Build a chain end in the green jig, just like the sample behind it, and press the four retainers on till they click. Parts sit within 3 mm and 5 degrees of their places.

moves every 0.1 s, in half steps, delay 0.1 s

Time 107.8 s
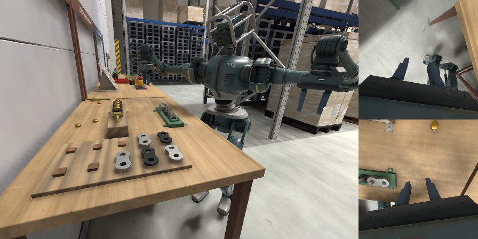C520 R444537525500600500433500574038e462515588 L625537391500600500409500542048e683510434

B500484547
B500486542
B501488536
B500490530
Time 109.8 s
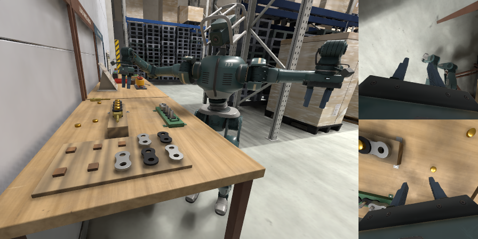C520 R411544517490599490431500572056e451519582 L642537409500600500403500522048e689510459

R406524551490518513500
R408524550490518513500
R408522550492518512500e505508504
R407522549492518512500e499508497
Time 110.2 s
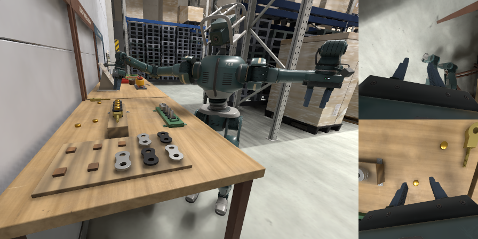C520 R393548527481597486440500580056e454519585 L642537409500600500403500522048e689510459

R407522549491518514500
R408522550491518514500
R407522549491518514500
R407522549493518515500e483500479
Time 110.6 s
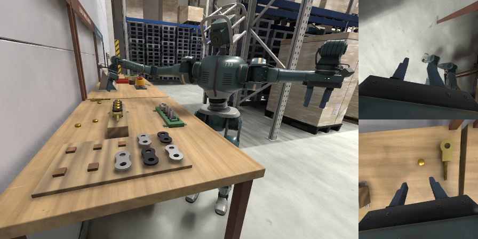C520 R373553539471594483451501587056e453520585 L642537409500600500403500522048e689510459

R407522549493518515500
R409522548493518515500
R427526539497516512500
R446532526498512510500
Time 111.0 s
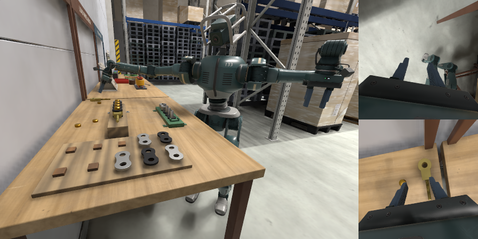C520 R354558551459590483463500593056e449518579 L642537409500600500403500522048e689510459

R467534513
R487530505
R496518500
hold
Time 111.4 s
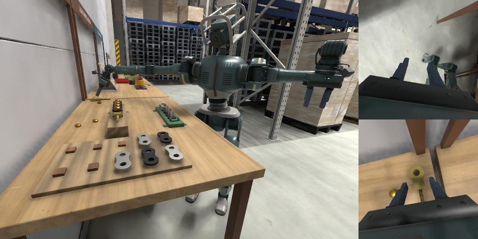C520 R348565554456588484467500594056e446517575 L642537409500600500403500522048e689510459

hold
hold
hold
R502512496
R502524496
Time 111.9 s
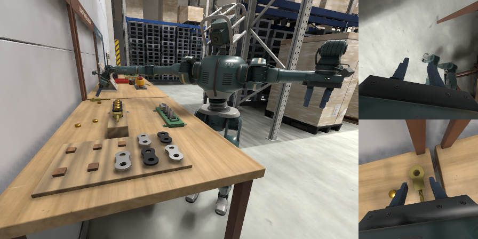C520 R348566553456588484467500594056e446517575 L642537409500600500403500522048e689510459

R499528497
R501528498
R501524498
R500520500
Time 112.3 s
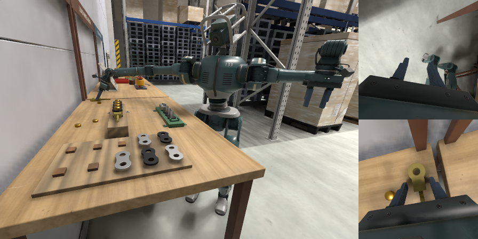C520 R348573553456588484467500594056e446517575 L642537409500600500403500522048e689510459

hold
R500504500
hold
R500500500500502500460
R500500500500502500460
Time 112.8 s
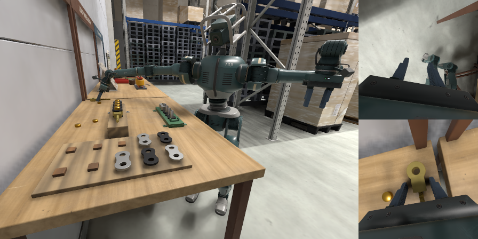C520 R348574553456588484466500594056e446517574 L642537409500600500403500522048e689510459

R500500500500500500460
R500500500500500500460
R500500500500500500463
hold
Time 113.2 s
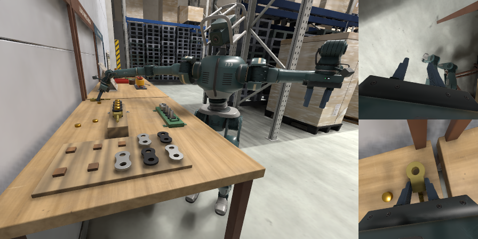C520 R348574553456588485467500595032e446517574 L642537409500600500403500522048e689510459

hold
hold
R501480498
R503458497
R517436488e513512519
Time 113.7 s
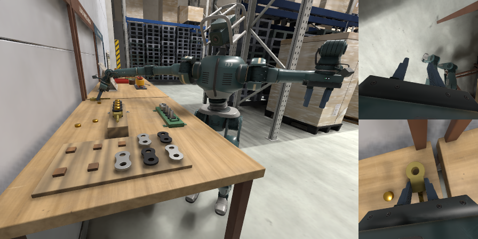C520 R348570553456589485467500594031e446516575 L641537409500600500402500522048e689510459

R529426480499498502500e516512527
R531444477499486502500e514510522
R528470478499474502500e510510516
R523486480497468501500
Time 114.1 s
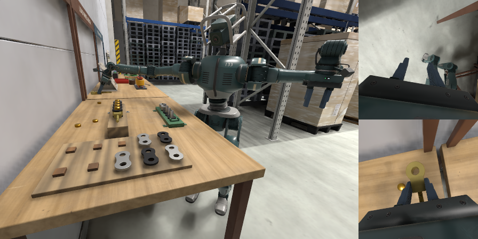C520 R354559548457588480458500591031e449519580 L642537409500600500403500522048e689510459

R522492481500464500500
R529492476500464500500
R538492471499464502500
R542492471499464502500
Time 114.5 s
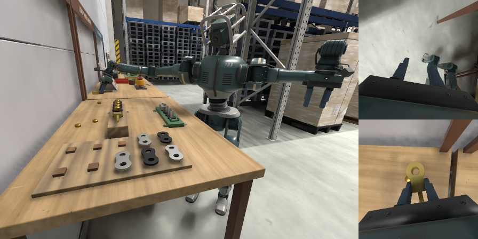C520 R360558543464588469435500576031e451520582 L642537409500600500402500522048e689510459

R543492469499464502500
R544492467500464500500
R544492467500464500500
R544492467500462500500e505512503
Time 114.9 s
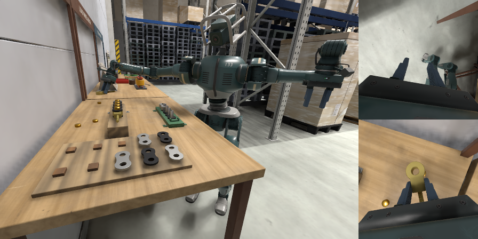C520 R369557537473588462418500558031e453521584 L642537409500600500403500522048e689510459

R543492469499464502500
R545492470499464502500
R545492470500464500500
R546492468500464500500
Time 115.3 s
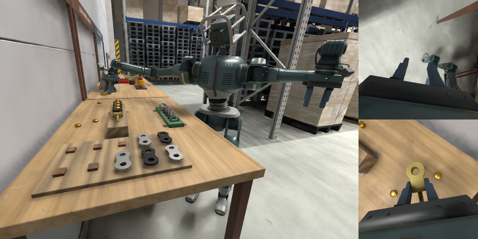C520 R380556529486588455404500529031e454523585 L642537409500600500403500522048e689510459

R546492468500464500500
R545492470500464500500
R544492472500464500500e496504494
R544492472498464499500
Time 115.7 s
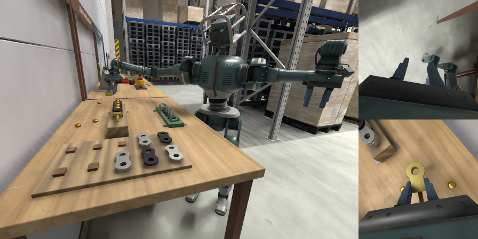C520 R389555522499589454400500502031e453523584 L642537409500600500403500522048e689510459

R544492472498464499500
R547492471500464500500
R545492470499464502500
R544492472499464502500
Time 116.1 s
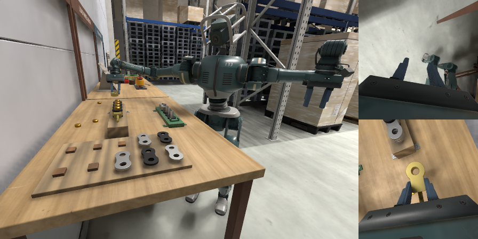C520 R398554516510588454403500477031e453522583 L642537409500600500403500522048e689510459

R544494472500464500500
R545494475500464500500e489498486
R545492475500464500500e491500487
R543490474500464500500
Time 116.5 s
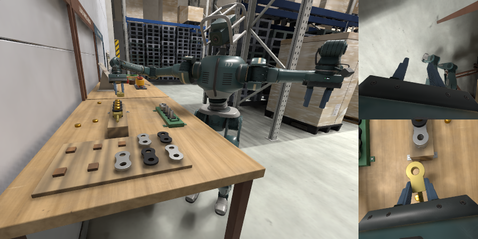C520 R409553509524589460414499448031e450521581 L642537409500600500403500522048e689510459

R543492474498464499500
R543494474500464500500
R543492474500464500500
R543492474500464500500
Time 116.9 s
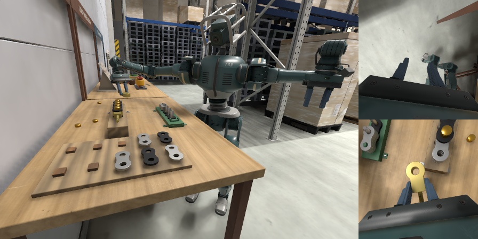C520 R417552504533589467430499429031e448519578 L642537409500600500402500522048e689510459

R543492474500464500500
R543492474500464500500
R542492476498464499500
R542492476498464499500
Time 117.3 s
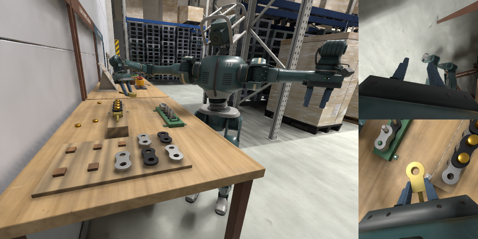C520 R428550497541589479455499411031e444515572 L642537409500600500403500522048e689510459

R542492476500464500500
R540492475500464500500
R540492475500464500500
R540494475500464500500
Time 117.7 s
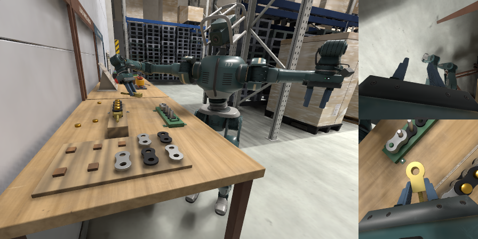C520 R437549491546589491482499402031e441511565 L642537409500600500403500522048e689510459

R540494475500464500500
R540492475500464500500
R540490475500464500500
R540492475500464500500
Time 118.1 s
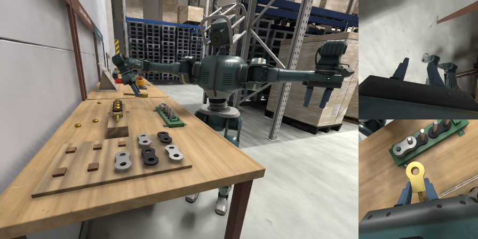C520 R446548486546589504510500400031e438508556 L642537409500600500403500522048e689510459

R540494476500464500500e493474457
R538492476500464500500e493474453
R539490474500466500500e495478454
R540494475501466498500
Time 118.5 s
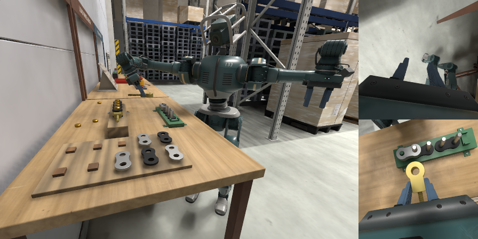C520 R453547481543589515534500406031e437504549 L642537409500600500403500522048e689510459

R539492474500464500500
R536492475500464500500
R537492473500464500500
R539494474500464500500
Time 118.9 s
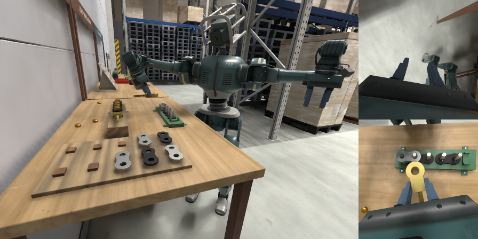C520 R463546474537589528561500421031e436499534 L642537409500600500403500522048e689510459

R539492474500464500500
R536492475500464500500
R536494475500464500500
R537494473500464500500e517478444
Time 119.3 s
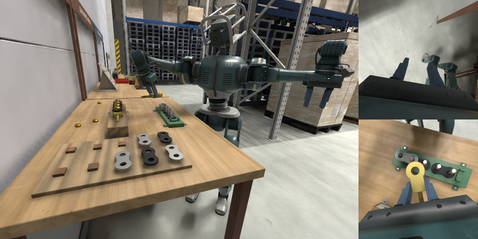C520 R470545469529589536579500438031e437497524 L642537409500600500403500522048e689510459

R538492471500464500500e520480443
R538490471500466500500e521488441
R537494473500464500500e522492444
R535494472500464500500e525488446
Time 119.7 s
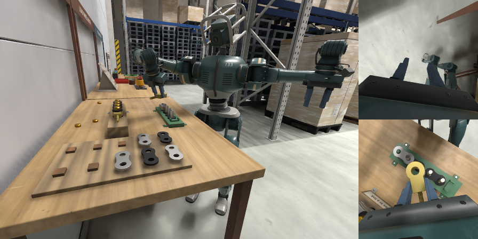C520 R478544463518589543592500462031e441493511 L642537409500600500403500522048e689510459

R537494473502464501500e530488445
R537492473500464500500e533482447
R535492472500464500500e538472451
R532492473500464500500e538472456
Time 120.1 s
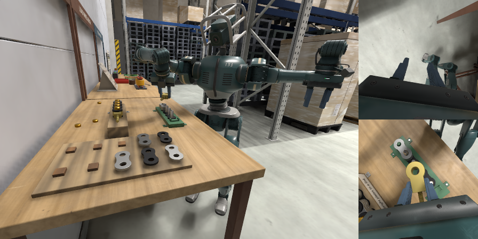C520 R487543456503589546600500493031e450489497 L642537409500600500402500522048e689510459

R529494476500464500500
R520496481500464500500
R515500487502466501500
R518504484499468502500
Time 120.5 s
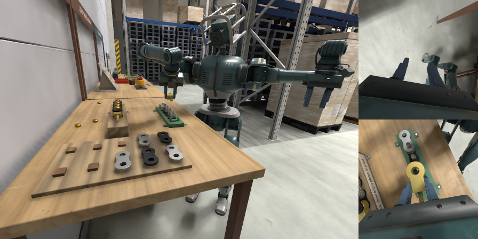C520 R492543451491588546598500520031e456487489 L642537409500600500403500522048e689510459

R525510479499472502500
R529532476500484500500
R529552476
R517552486
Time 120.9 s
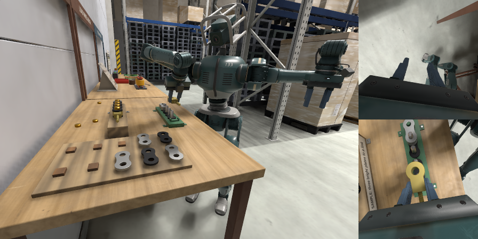C520 R497550446484589544594500533031e461491482 L642537409500600500403500522048e689510459

R507536494e508512488
R502516501
R502502501
R500498500
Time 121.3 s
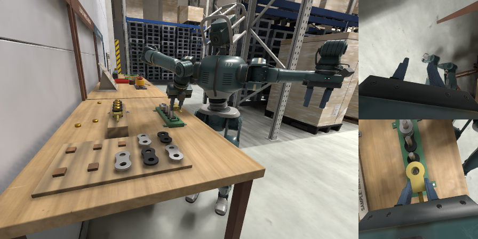C520 R498555446485589543594500533031e461492481 L642537409500600500403500522048e689510459

R500498500502500501500
hold
hold
R492504503
